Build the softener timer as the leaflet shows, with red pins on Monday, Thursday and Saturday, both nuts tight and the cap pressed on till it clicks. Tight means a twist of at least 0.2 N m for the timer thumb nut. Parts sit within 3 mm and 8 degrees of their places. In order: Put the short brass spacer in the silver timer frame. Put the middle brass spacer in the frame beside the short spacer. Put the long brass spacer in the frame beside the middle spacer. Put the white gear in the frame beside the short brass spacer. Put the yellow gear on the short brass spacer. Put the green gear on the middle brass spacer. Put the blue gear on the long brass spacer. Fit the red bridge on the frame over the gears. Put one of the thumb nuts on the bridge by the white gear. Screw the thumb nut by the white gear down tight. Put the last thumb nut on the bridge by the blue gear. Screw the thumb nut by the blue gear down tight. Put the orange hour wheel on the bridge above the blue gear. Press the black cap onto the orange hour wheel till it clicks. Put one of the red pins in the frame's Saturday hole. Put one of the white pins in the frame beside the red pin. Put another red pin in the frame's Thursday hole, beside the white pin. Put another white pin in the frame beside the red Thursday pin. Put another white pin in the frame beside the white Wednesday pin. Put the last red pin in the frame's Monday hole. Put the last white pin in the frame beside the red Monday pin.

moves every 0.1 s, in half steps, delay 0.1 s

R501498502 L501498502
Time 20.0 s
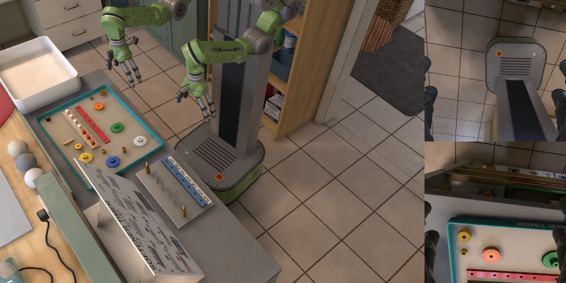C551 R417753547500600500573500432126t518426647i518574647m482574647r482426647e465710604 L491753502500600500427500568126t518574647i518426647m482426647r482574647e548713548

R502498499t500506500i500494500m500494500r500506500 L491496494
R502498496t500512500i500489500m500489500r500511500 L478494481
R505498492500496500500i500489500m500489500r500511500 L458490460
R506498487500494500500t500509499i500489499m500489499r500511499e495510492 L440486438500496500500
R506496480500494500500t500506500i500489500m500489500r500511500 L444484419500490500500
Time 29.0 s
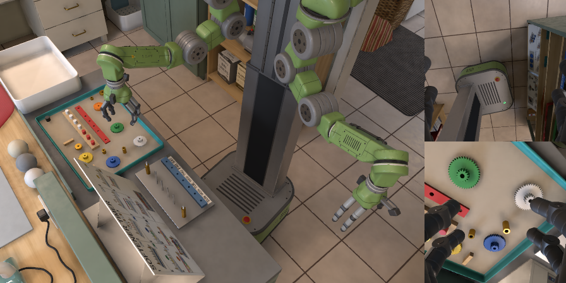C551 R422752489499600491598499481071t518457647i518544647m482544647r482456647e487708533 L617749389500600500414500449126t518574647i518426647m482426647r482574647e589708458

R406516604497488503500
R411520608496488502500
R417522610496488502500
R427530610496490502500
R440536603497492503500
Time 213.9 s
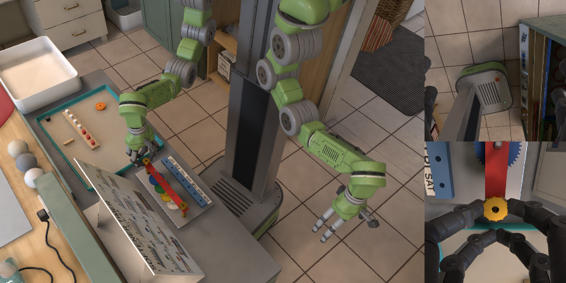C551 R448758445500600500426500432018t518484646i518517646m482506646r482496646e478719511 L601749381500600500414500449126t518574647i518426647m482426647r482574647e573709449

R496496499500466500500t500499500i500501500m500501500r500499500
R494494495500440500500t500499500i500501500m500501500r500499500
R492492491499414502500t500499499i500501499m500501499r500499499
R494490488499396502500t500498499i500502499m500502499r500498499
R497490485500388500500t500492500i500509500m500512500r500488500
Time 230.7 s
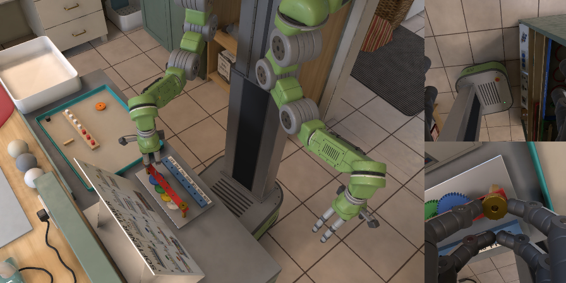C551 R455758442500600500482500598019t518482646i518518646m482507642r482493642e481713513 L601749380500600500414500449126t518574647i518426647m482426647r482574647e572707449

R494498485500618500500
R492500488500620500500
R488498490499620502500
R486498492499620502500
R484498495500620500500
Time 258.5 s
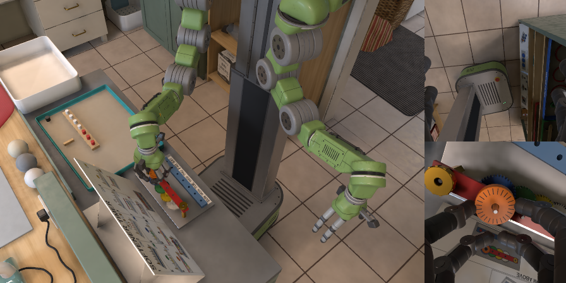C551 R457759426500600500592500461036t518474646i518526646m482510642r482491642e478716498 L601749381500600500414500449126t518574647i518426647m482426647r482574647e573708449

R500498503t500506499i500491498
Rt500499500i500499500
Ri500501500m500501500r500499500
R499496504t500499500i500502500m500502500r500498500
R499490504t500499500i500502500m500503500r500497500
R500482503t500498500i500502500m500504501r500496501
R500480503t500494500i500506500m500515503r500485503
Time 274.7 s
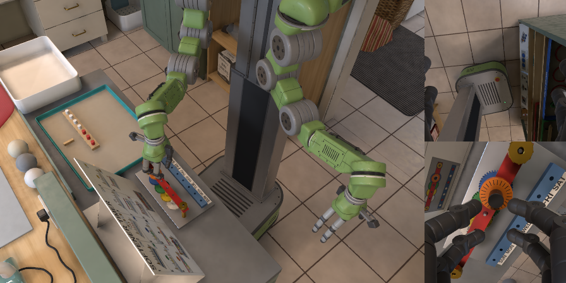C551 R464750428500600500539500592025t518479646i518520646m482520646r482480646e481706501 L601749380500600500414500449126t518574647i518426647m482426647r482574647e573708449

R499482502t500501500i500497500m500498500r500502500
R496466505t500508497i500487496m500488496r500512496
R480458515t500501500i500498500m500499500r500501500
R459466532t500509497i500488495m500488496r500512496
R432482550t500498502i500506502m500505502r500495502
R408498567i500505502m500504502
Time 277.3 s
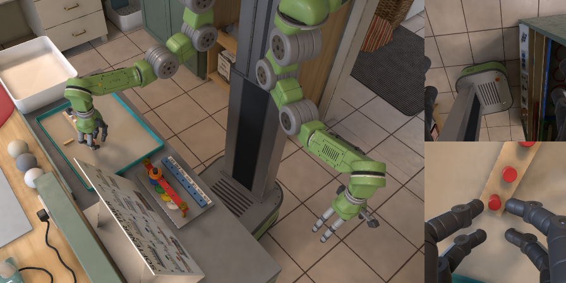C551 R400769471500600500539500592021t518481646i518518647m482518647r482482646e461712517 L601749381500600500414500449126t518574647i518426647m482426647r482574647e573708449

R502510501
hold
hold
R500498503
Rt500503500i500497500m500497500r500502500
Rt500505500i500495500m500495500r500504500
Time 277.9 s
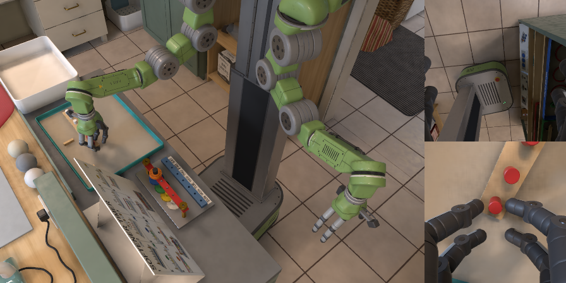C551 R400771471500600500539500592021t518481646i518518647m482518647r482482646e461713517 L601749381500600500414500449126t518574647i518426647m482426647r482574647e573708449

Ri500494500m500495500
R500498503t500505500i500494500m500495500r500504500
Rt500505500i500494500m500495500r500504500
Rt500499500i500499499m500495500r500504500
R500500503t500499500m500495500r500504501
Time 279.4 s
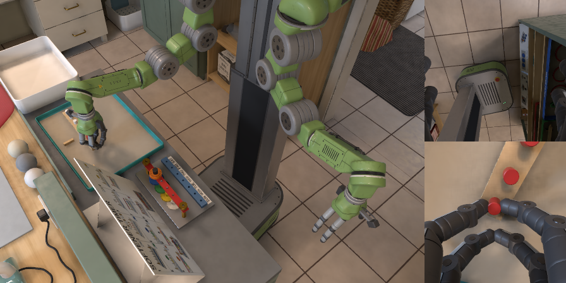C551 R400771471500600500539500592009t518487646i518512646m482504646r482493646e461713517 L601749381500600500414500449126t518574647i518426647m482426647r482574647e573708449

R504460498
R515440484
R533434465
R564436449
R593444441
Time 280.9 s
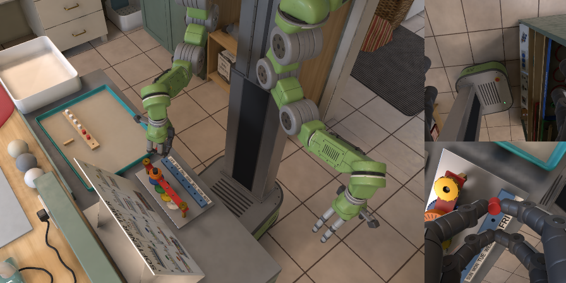C551 R466756450499600500539500592009t518487646i518512646m482504646r482493646e485711522 L601749380500600500414500449126t518574647i518426647m482426647r482574647e573708449

R523550503
R507536503
R500518503
hold
hold
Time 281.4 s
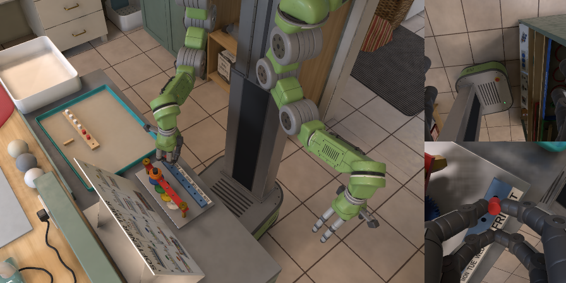C551 R470765450500600500539500592009t518487646i518512646m482504646r482493646e487717524 L601749380500600500414500449126t518574647i518426647m482426647r482574647e573708449

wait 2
R499500504
R499504504
R499508504
R500510503
R500512503
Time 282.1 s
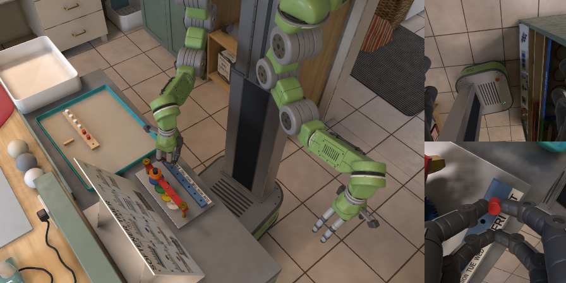C551 R470766450500600500539500592009t518487646i518512646m482504646r482493646e487718524 L601749380500600500414500449126t518574647i518426647m482426647r482574647e573708449

R500512503
R500510503
R500508503
hold
hold
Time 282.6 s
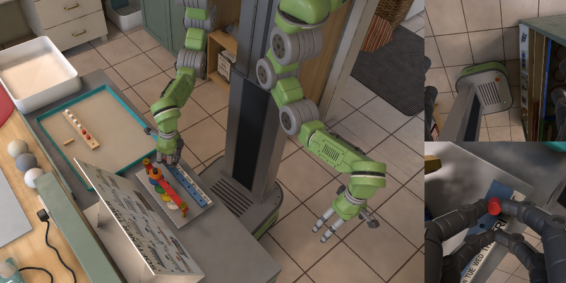C551 R470769450500600500539500592008t518488646i518512646m482504646r482493646e487719524 L601749380500600500414500449126t518574647i518426647m482426647r482574647e573708449

hold
hold
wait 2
R499502504
hold
hold
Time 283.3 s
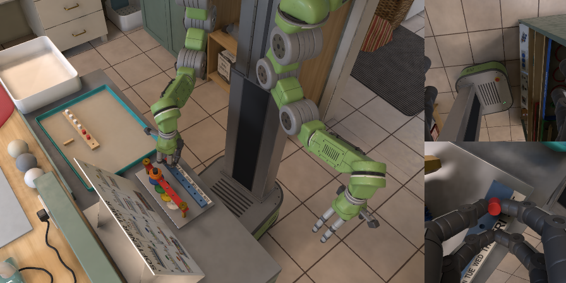C551 R470769450500600500539500592008t518488646i518512646m482504646r482493646e487719524 L601749380500600500414500449126t518574647i518426647m482426647r482574647e573708449

R500500503t500508497i500486494m500488494r500512494
Rt500503499i500495498m500495498r500505498
Rt500499500i500501500m500501500r500499500
R499496504t500499500m500501500r500499500
R499482504t500498500i500502500m500502500r500498500
R496466502t500498500i500502500m500502500r500498500
R482446503500498500500t500495500i500505500m500506500r500494500
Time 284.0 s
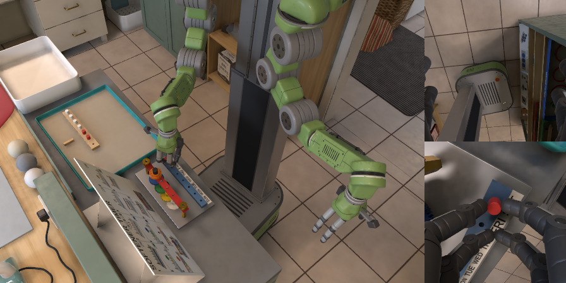C551 R470768450500600500539500592013t518485647i518514646m482506646r482491646e487719525 L601749380500600500414500449126t518574647i518426647m482426647r482574647e573708449

R463436508500494500500i500505500m500511500r500492500
R428438517500488500500t500498500i500503500r500492500
R399452524500486500500
R381468533500484500500
R376480539502480501500m500502500
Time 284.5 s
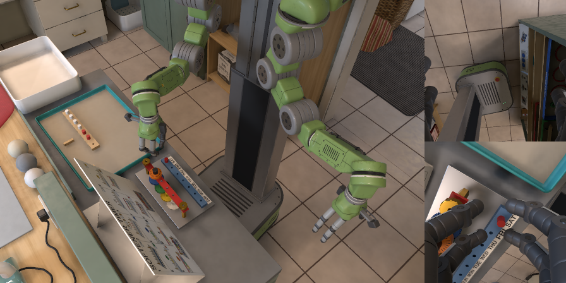C551 R454753454500600499531500595021t518481647i518518646m482517646r482482646e484711522 L601749381500600500414500449126t518574647i518426647m482426647r482574647e573708449

R377490545502478501500
R379496549500478503500
R381502556500478503500
R383506560500478503500
R385510567500478503500
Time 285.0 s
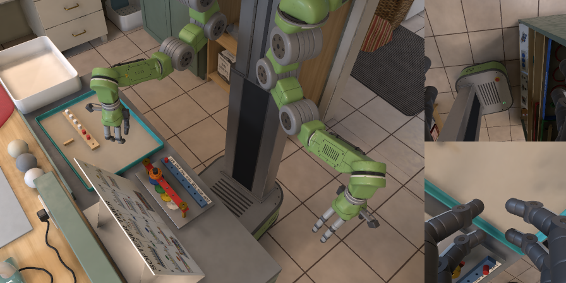C551 R422752466501600500512500599021t518481647i518518646m482518646r482482646e475706521 L601749380500600500414500449126t518574647i518426647m482426647r482574647e573708449

R387514568499478502500
R390520573499478502500
R396524576500480503500
R408528573500484503500
R422532566500488503500
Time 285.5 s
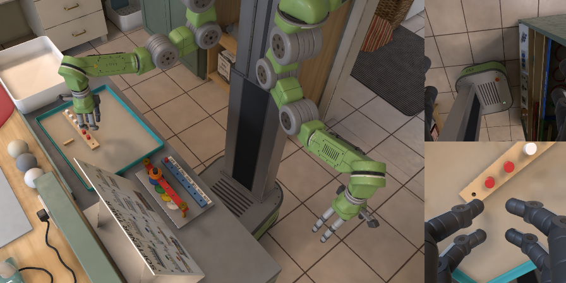C551 R394757483501600500494500600021t518481647i518518646m482519646r482482646e462704521 L601749381500600500414500449126t518574647i518426647m482426647r482574647e573708449

R443536552500490503500
R463540537
R482538519500496503500
R495528506
R502516501
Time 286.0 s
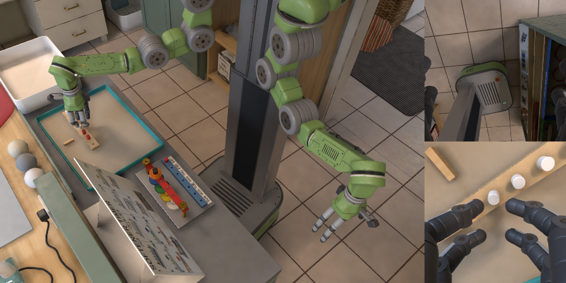C551 R383766493501600500487500599021t518481647i518518646m482519646r482482646e454706523 L601748381500600500414500449126t518574647i518426647m482426647r482574647e573708449

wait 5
R502498501
hold
hold
hold
R500506500
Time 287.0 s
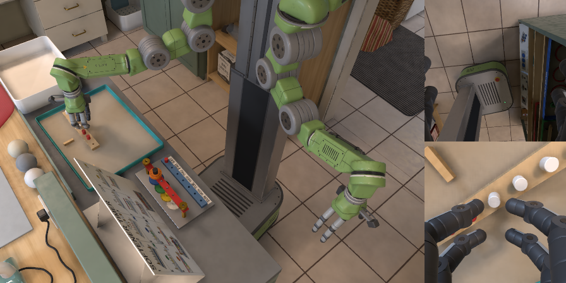C551 R384767493500600500487500599021t518481647i518518646m482519646r482482646e455707523 L601749381500600500414500449126t518574647i518426647m482426647r482574647e573708449

R500514500
R500520500
R502518501
hold
R502502501
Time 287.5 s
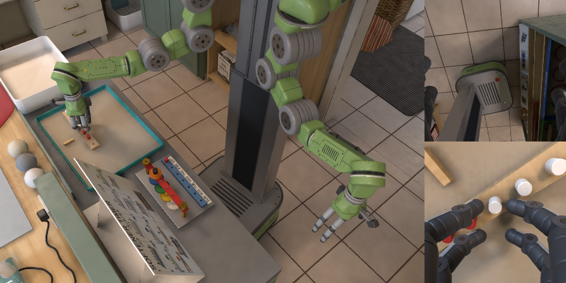C551 R383771493500600500487500599021t518481647i518518646m482519646r482482646e454709523 L601749381500600500414500449126t518574647i518426647m482426647r482574647e573708449

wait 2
Rt500503500i500498500m500498500r500502500
Rt500505500i500495500m500496500r500504500
Rt500505500
Rt500505500i500495500m500496500r500504500
Rt500505500i500495500m500496500r500504500
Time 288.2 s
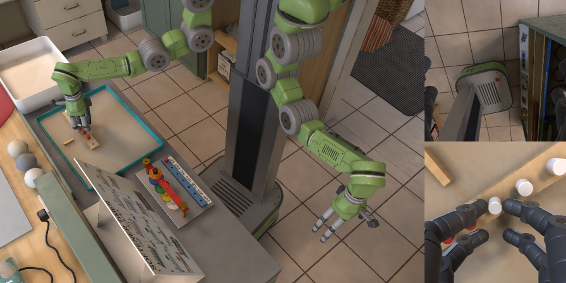C551 R383771493500600500487500599013t518486647i518515647m482515646r482485646e454709523 L601749381500600500414500449126t518574647i518426647m482426647r482574647e573708449

Rt500501500i500499500m500496501r500504501
R502500504t500500499i500500499m500496500r500504500
Ri500500499m500495500r500505500
Rm500495500r500505500
Rm500495500r500505500
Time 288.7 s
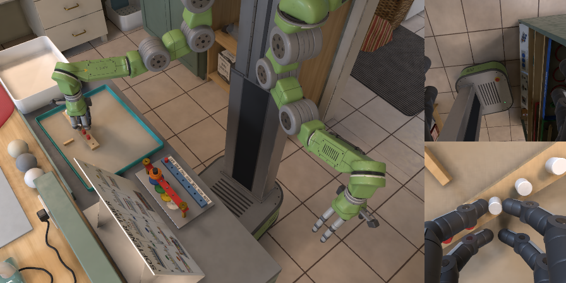C551 R384771493500600500487500599012t518486646i518515647m482510647r482491647e455709523 L601749381500600500414500449126t518574647i518426647m482426647r482574647e573708449

Rm500495500r500504500
Rt500504499i500494498m500495498r500505498
Rt500506497i500490496m500492495r500508495
Rt500505498i500492497m500494496r500506496
Rt500506499i500492498m500493497r500507497
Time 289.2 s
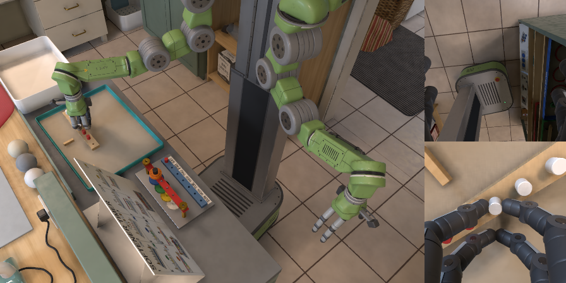C551 R384771493500600500487500599010t518488646i518513646m482506646r482494646e455709523 L601749381500600500414500449126t518574647i518426647m482426647r482574647e573708449

Rt500506498
Rt500506498m500493497
Ri500491497r500508497
Rm500492496r500508496
Ri500490496r500509496
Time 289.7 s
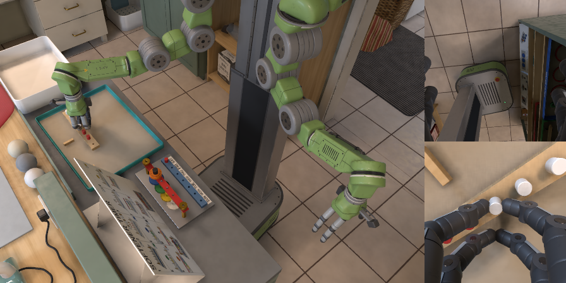C551 R384771493500600500487500599010t518488646i518514647m482506646r482494646e455709523 L601749381500600500414500449126t518574647i518426647m482426647r482574647e573708449

Rt500506497m500491496
hold
Rt500507497i500490496r500509496
Ri500489496
Rm500490495r500510495
Rt500508497
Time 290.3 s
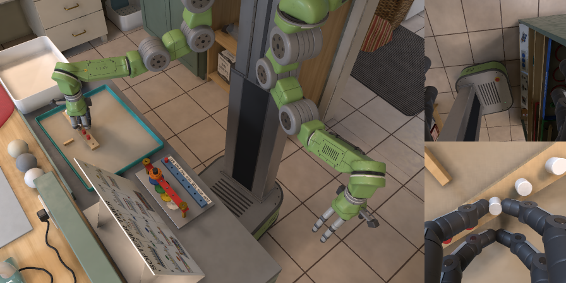C551 R384771493500600500487500599009t518488646i518513646m482506646r482494646e455709523 L601749381500600500414500449126t518574647i518426647m482426647r482574647e573708449

R500496500i500488495m500489495r500511495
R500480500
R504462498
R515446481t500509497i500487495r500512495
R530438463m500488495
R557440438t500510496i500485494m500487494r500513494
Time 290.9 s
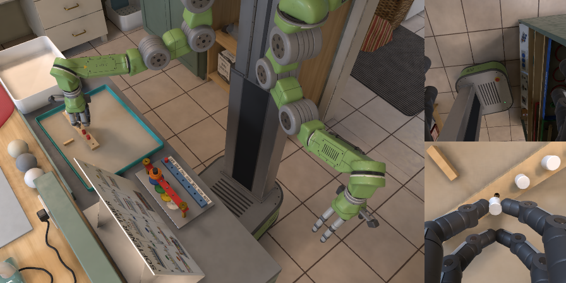C551 R384765491500600500487500599009t518488646i518513646m482506646r482495646e455707523 L600749381500600500414500449126t518574647i518426647m482426647r482574647e573708449

R584450427t500511495i500484493m500485492r500515492
R604462424
R613470429
R619478434
R621484438
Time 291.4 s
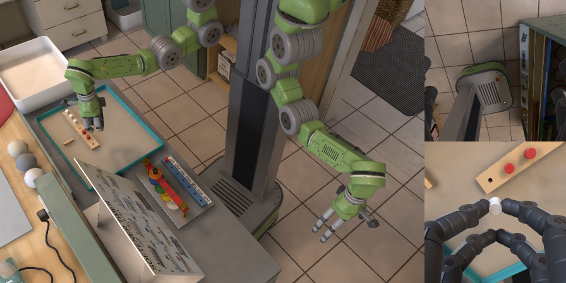C551 R406753474499600500487500599008t518489646i518513646m482506646r482495646e466704520 L601749381500600500414500449126t518574647i518426647m482426647r482574647e573708449

R623490442e546514501
R625492446
R628498449
R628500452
R630510456
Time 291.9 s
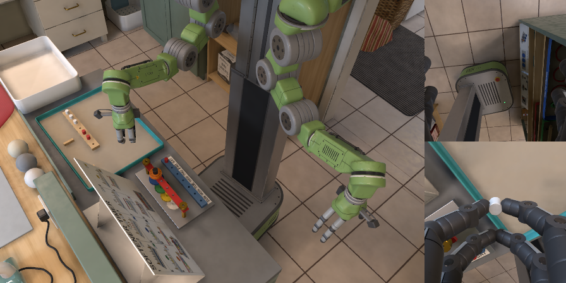C551 R437750458499600500487500599008t518489646i518513646m482506646r482495646e479707521 L601749381500600500414500449126t518574647i518426647m482426647r482574647e573708449

R629516460
R624526463
R610534468
R583546477
R554554487
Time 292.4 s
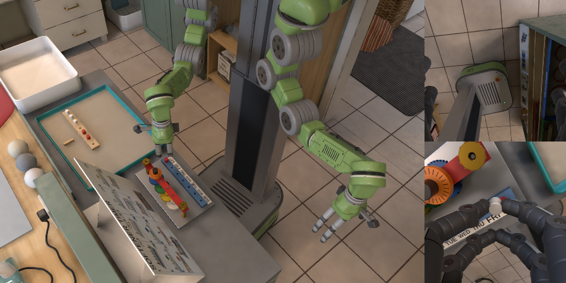C551 R469755448499600500487499599008t518489646i518513646m482506646r482495646e486712520 L601749381500600500414500449126t518574647i518426647m482426647r482574647e573708449

R527548496e506518505
R509534502e502512507
R502518504
hold
hold
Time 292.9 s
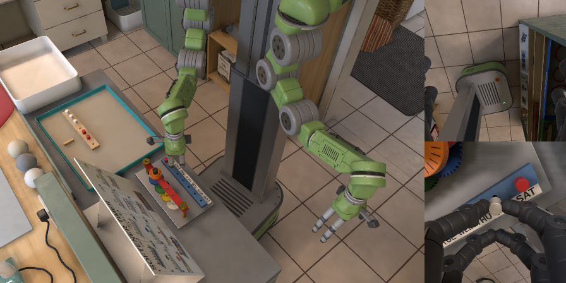C551 R476765446500600500487500599008t518489646i518513646m482506646r482495646e488717521 L601749381500600500414500449126t518574647i518426647m482426647r482574647e573708449

hold
hold
R499500502
R499502502
R500506503
R500508503
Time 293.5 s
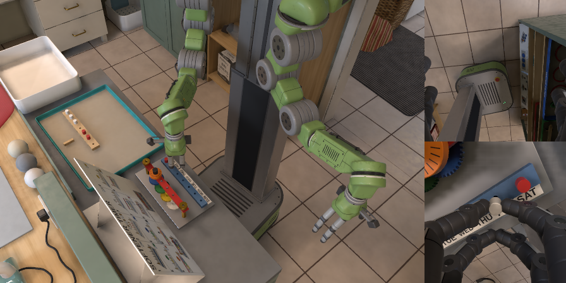C551 R476766445500600500487500599008t518489646i518513646m482506646r482495646e488717521 L601749380500600500414500449126t518574647i518426647m482426647r482574647e573708449

R500510503
R500510503
R500512503
R500510503
R500506503
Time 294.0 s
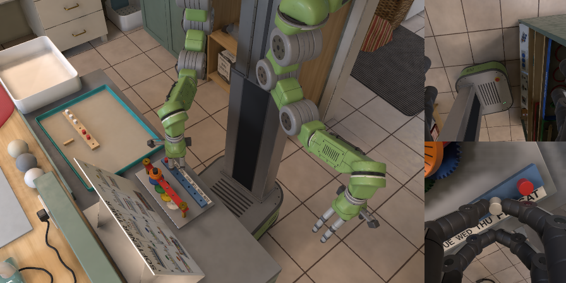C551 R476768445500600500487500599008t518489646i518513646m482506646r482495646e488718521 L601749380500600500414500449126t518574647i518426647m482426647r482574647e573708449

hold
R500502503
hold
Rt500509496i500487495m500488494r500512494
R500500503t500503499i500495498m500495498r500505498
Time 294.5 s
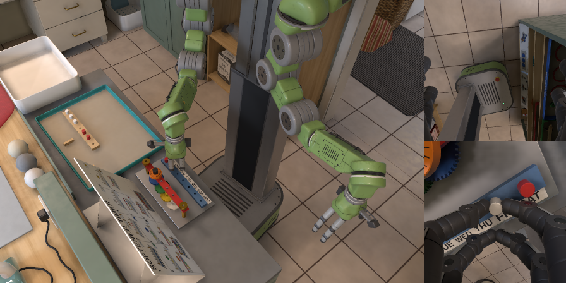C551 R476769445500600500487500599008t518489646i518513646m482506646r482495646e488718521 L601749381500600500414500449126t518574647i518426647m482426647r482574647e573708449

Rt500499500i500501500m500501500r500499500
Rt500499500i500501500m500501500r500499500
R499498504t500498500i500501500m500502500r500498500
R499482504t500498500i500502500m500502500r500498500
R498462503t500495500i500505500m500506500r500494500
R480440502t500494500i500506500m500509500r500490500
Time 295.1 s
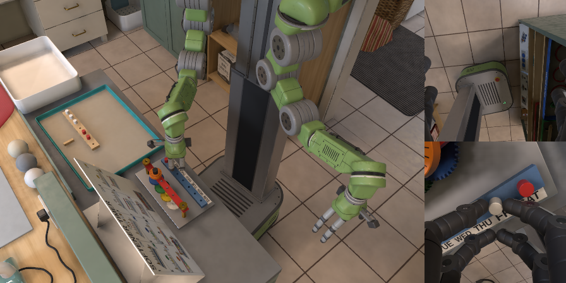C551 R476768446500600500487500599014t518486646i518515647m482508646r482492646e488718521 L601749380500600500414500449126t518574647i518426647m482426647r482574647e573708449

R455426505t500497500i500503500m500509500
R420428510i500499500r500493500
R393440519i500498500
R375458528i500499500
R369470536
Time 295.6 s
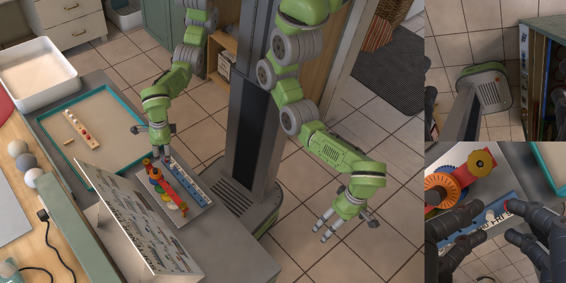C551 R461752447500600500487500599021t518482646i518519647m482518646r482482646e484709518 L601749381500600500414500449126t518574647i518426647m482426647r482574647e573708449

R367482542
R368488550
R371498558
R375504564
R379514567
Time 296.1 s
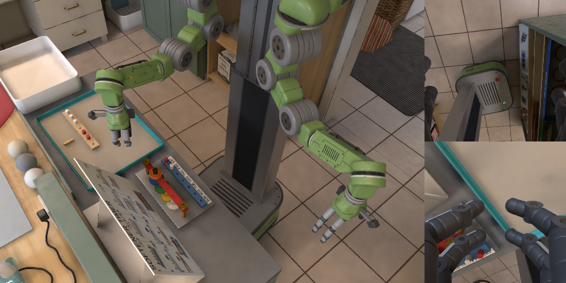C551 R428747458501600500487500599021t518482646i518518647m482518646r482481646e473704517 L601749380500600500414500449126t518574647i518426647m482426647r482574647e573708449

R384524571
R394538571
R408550570
R436562554
R464566535
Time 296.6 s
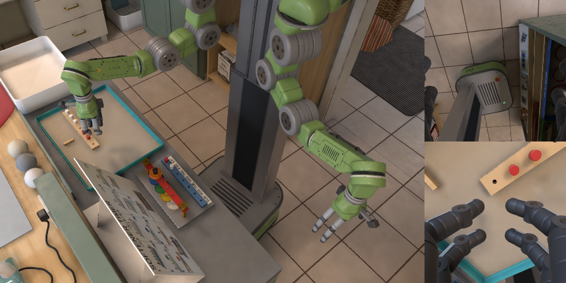C551 R399755475501600500487500599021t518482646i518518647m482518646r482481646e461705519 L601749381500600500414500449126t518574647i518426647m482426647r482574647e573708449

R486556517
R495538506
R502520501
R503508500
hold
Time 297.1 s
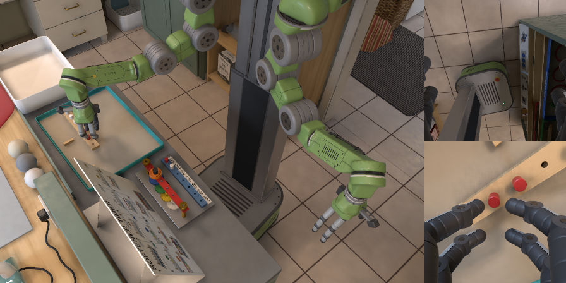C551 R394767480500600500487500599021t518482646i518519647m482518646r482481646e460710520 L601749381500600500414500449126t518574647i518426647m482426647r482574647e573708449

hold
R500508503
R500516503
R500520503
R500516500
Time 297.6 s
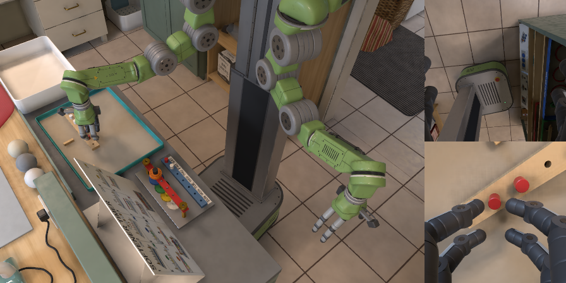C551 R395769480500600500487500599021t518482646i518519647m482518646r482481646e460711520 L601749381500600500414500449126t518574647i518426647m482426647r482574647e573708449

R502510501
hold
hold
hold
Rt500505500i500495500m500496500r500504500
hold
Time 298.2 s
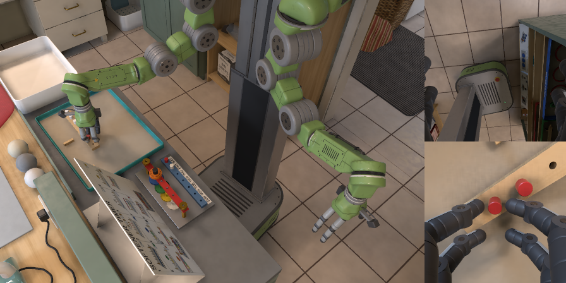C551 R395771480500600500487500599021t518482646i518519647m482518646r482481646e460712520 L601749381500600500414500449126t518574647i518426647m482426647r482574647e573708449

R500498503t500505500i500495500
Rt500505500i500495500m500496500r500504500
Rt501500500i500499500m500496500r500504500
Rt500499500
Ri500500499m500496500r500504500
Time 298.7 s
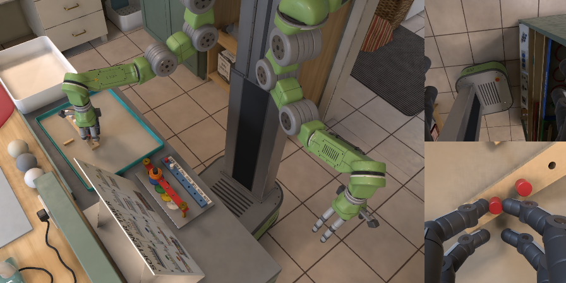C551 R394771480500600500487500599011t518487647i518514647m482513646r482487646e460712520 L601749381500600500414500449126t518574647i518426647m482426647r482574647e573708449

Rm500496500r500504500
Rm500496501r500504501
Rm500496500r500504500
Rm500495500r500505500
Rt500505498i500494498m500495497r500505497
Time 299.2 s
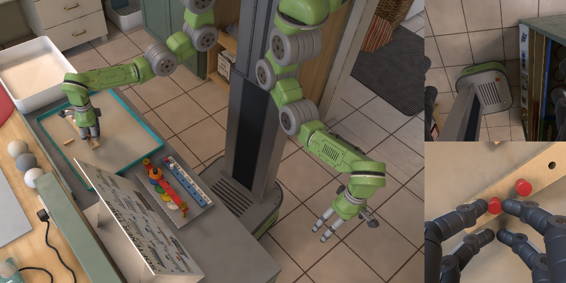C551 R394771480500600500487500599013t518486647i518515646m482508647r482492647e460712520 L601749381500600500414500449126t518574647i518426647m482426647r482574647e573708449

Rt500510496i500488495m500489494r500511494
Rt500513495i500482493m500484491r500516491
hold
hold
R502482501m500486493
